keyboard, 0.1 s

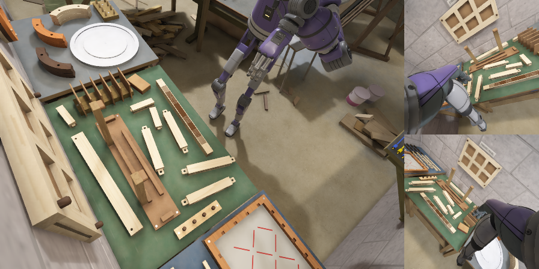R 55 457 946, 0 100 0, -62 0 -78, 96, tips 15 -12 123, 21 106 124, 4 106 125, -13 107 122. L 293 547 626, 0 100 0, 62 0 78, 96, tips 15 12 123, 21 -106 124, 4 -106 125, -12 -107 122. Base. Camera 927, 13 85 50, 99 -15 0

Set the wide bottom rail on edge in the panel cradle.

B 17 7 -0.2
